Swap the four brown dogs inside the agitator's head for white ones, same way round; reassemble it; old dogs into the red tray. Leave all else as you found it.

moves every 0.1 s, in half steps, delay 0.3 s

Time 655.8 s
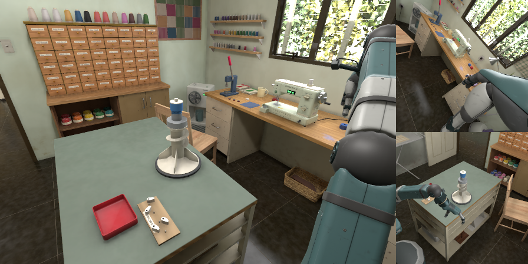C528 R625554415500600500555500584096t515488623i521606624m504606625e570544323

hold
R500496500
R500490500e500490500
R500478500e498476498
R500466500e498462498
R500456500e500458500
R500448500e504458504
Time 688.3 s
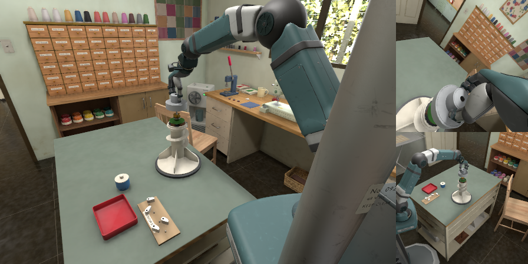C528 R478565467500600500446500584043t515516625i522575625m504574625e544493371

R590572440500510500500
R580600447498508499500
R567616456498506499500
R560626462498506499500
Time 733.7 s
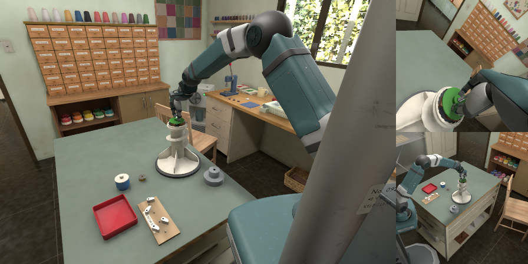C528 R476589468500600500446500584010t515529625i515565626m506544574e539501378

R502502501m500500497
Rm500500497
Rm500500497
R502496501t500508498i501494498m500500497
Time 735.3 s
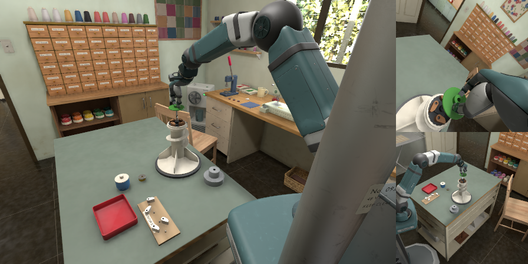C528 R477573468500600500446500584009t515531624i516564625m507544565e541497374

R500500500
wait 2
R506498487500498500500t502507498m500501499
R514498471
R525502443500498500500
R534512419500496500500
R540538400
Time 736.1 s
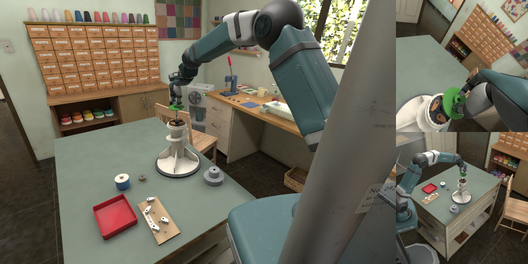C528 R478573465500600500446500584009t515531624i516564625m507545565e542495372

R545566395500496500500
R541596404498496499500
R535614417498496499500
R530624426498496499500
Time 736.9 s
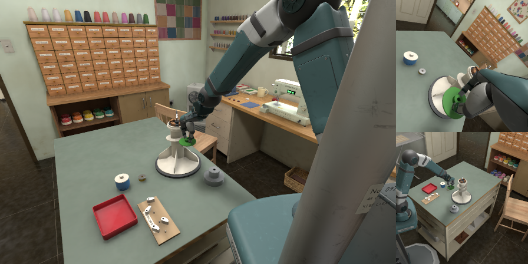C528 R492605431500600500442500581009t515531624i516564625m507545564e547487361

R523626442500496500500
R514616460
R508602477
R505576489
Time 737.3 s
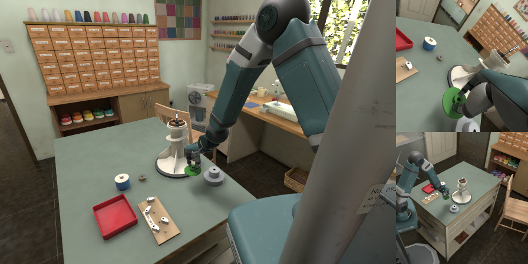C528 R498631417500600500439500579009t515531624i516564625m507545564e538496371

R502552496
R500534500
R500528500
R500516500
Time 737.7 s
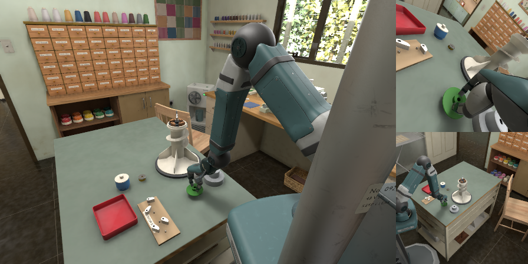C528 R499647414500600500439500579009t515531624i516564625m507545564e530508380

hold
hold
Rt501505499i500495499
Rt500502500i500498500
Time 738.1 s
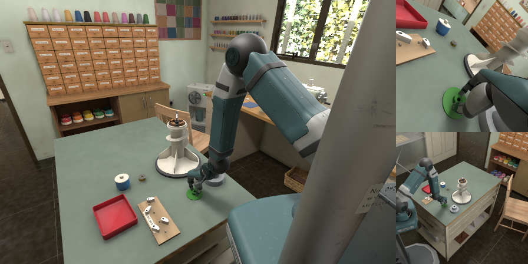C528 R499651414500600500439500579009t515531624i516564625m507545564e529512382

Rt500499500i500501500
Rt500497500i500503500
Rt500495500i500505500
Rt500490500i500509500m500499504
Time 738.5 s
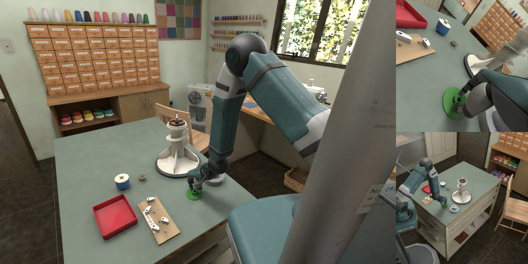C528 R499651414500600500439500579011t515530625i515565625m507545564e529512382

R502500501t500492500i500506500m500499507
Rt500495500m500499507
Rm500500505
Rm500500503
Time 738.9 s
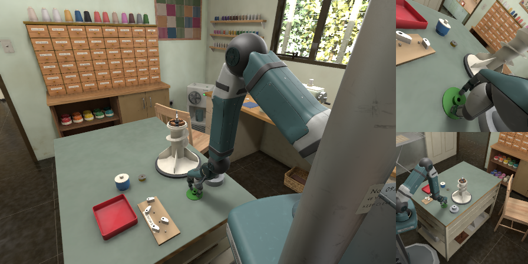C528 R499651414500600500439500579022t515521625i515573625m507544568e529512382

R500498500
R500488500
R500476500m499500501
R500460500
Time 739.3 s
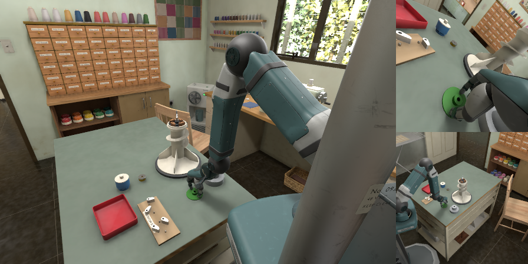C528 R499651414500600500439500579024t515520625i515573625m507544573e529511382

R500448500m500500501
R499424502
R497402507
R495382515
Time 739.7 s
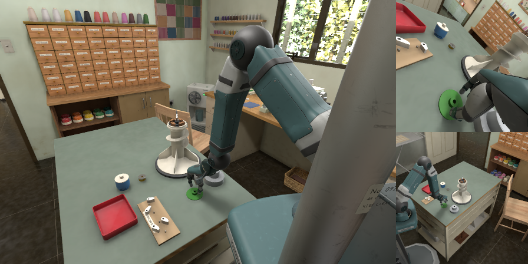C528 R499644414500600500439500579024t515520625i515574625m506544574e532505378

R493372523501500498500
R488370534503500499500
R487372542503500499500
R484376552504500497500
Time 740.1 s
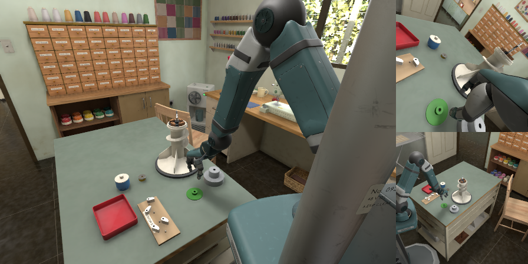C528 R498621417500600501439500579024t515520625i515574625m506544574e543490364

R481378560504498497500
R477386569504498497500
R474396578505500498500
R470416596506498496500
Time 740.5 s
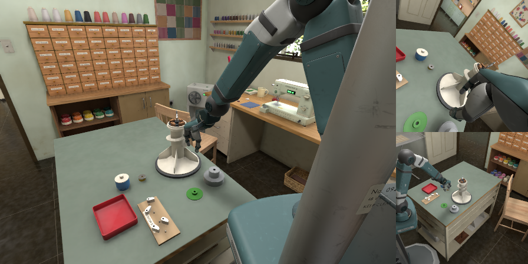C528 R495595427501600503439499579024t515520625i515574625m506544574e552483353

R466440610506498496500
R463470622506498496500
R463490622508496497500
R467504608508496497500
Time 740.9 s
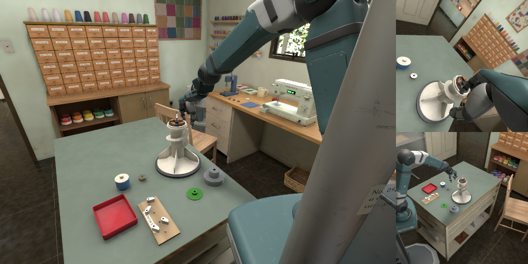C528 R489577446504600506438498578024t515520625i515574625m506544574e551485358

R474508589508496497500
R481508564
R488506539504498500500
R496504518
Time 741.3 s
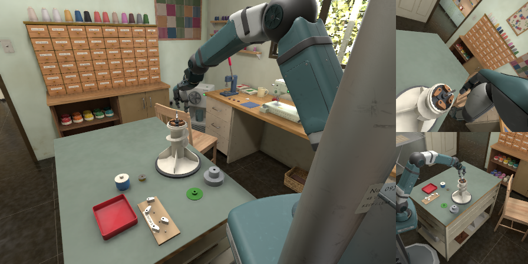C528 R482577468507599510436496577024t515520625i515574625m506544574e543495372

hold
hold
R498500499
hold
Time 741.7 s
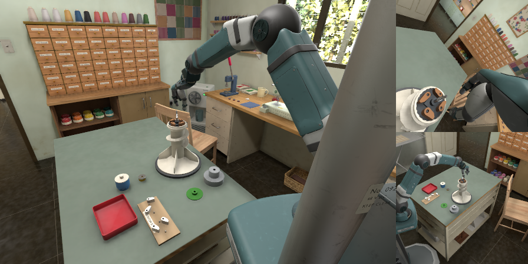C528 R480577474507599512435495576024t515520625i515574625m506544574e542498376

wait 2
R500512500t500504500i500497500
R500526500t501512498i501489498m500500498
R500548500500498500500t500506499i500495499m500500499
R500560500t500498500i500502500m499500500
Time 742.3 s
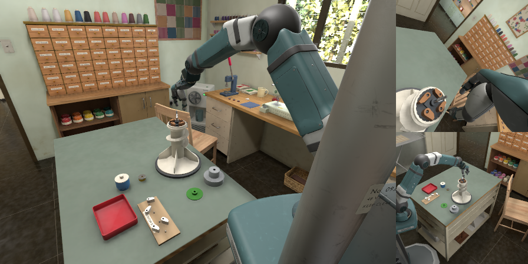C528 R480577474507599512435495576024t515520625i515574625m506544574e541498376

R501556498i499506501m500500501
R500540500i499504501m500500501
R500526500
R501520498500500500500
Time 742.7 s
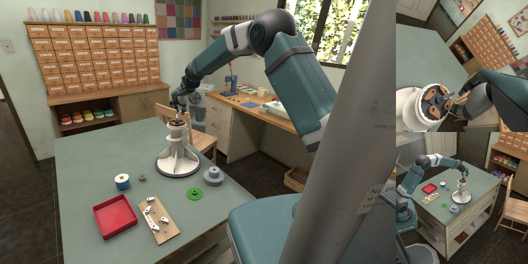C528 R480588474507599513435495576017t515525624i516569625m506544574e540501379

R500512500
R500504500
R502500501
hold
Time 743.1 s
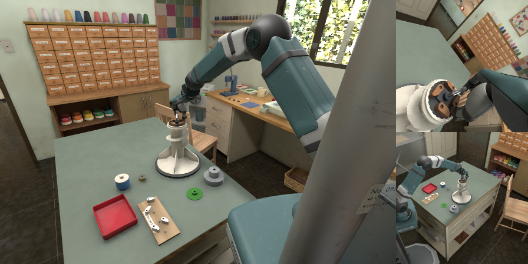C528 R480593473507599513435495576021t515522624i515572625m506544574e539502380

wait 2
Rt500505500i500495500
hold
Rt500505500i500495500
Rt500499500i500495500
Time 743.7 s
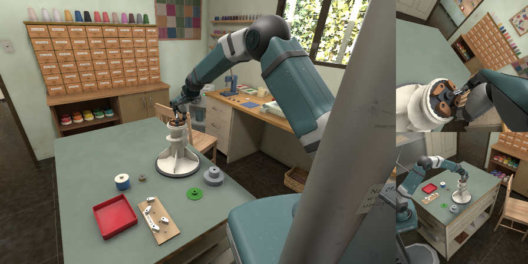C528 R480593474507599513435495576020t515523624i515571625m506544574e539503380

R498500499t500501500i500498500
Rt500503499i500497499m500500498
Rt500505499m500500497
R500502500t500506499i500497499m500500497
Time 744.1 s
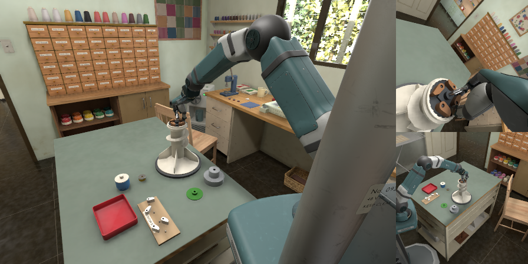C528 R480593474507599513435495576017t515524625i515567626m506544574e539502380

R500504500t501505499m500500498
Rm500500498
R500496500
R500486500
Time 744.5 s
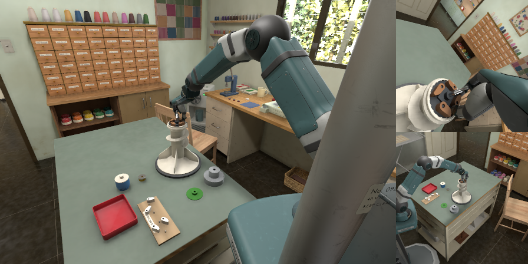C528 R480593474507599513435495576015t515525624i515567625m506544571e539503380

R500476500
R500470500
R500460500
R500442500
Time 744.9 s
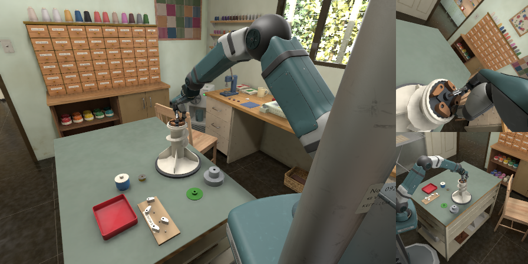C528 R480591473507599513435495576015t515526624i515567625m507544570e539502379

R500434500
R502444501
R502466501
R501486503
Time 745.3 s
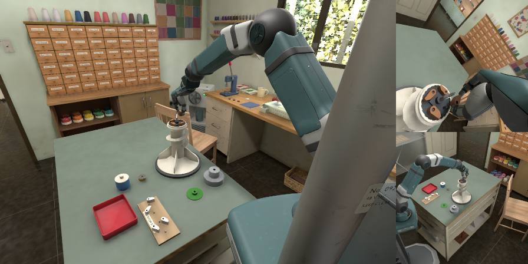C528 R480580473507599513435495576015t515526624i515567625m507544570e541499377

hold
hold
hold
hold
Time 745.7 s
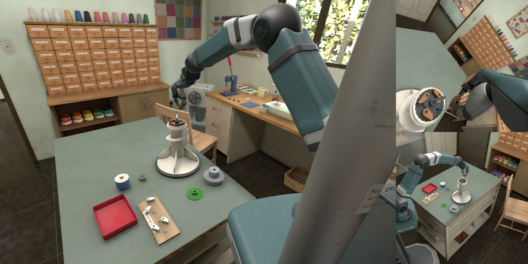C528 R480576474507599513435495576015t515526624i515567625m507544570e542498376

R500488500t499503500
R500470500
R500440500
R501414498
R496388489500498500500
R487376476500496500500
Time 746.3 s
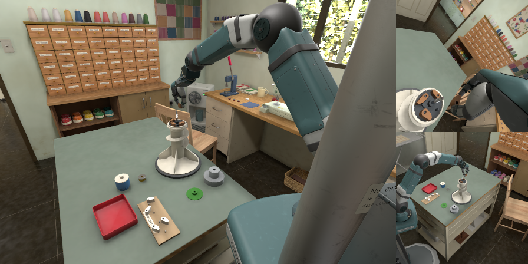C528 R480572474507599513435495576015t515525625i515567625m507544570e542497375

R471386449500492500500
R459410423500486500500
R446446399500482500500
R437474384500480500500
